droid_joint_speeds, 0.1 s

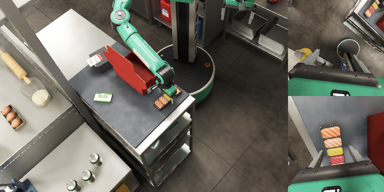R joints 81 -9 -102 49 -90 77 -92, 663 128 921, -1 -1 -100, -49 -87 1, 84. L joints 158 79 -129 129 116 -104 49, 368 386 1255, 0 0 -100, 0 -100 0, 110. Torso joints 726. Base. Camera 1336 427 2161, -44 -29 -85, -35 93 -14

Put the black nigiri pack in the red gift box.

[-0.02, -0.02, -0.01, -0.03, -0.01, -0.02, 0.00, 0.24, 0.00, 0.00, 0.00, 0.00, 0.00, 0.00, 0.00, 0.00, 0.000, 0.000, 0.000, 0.00]
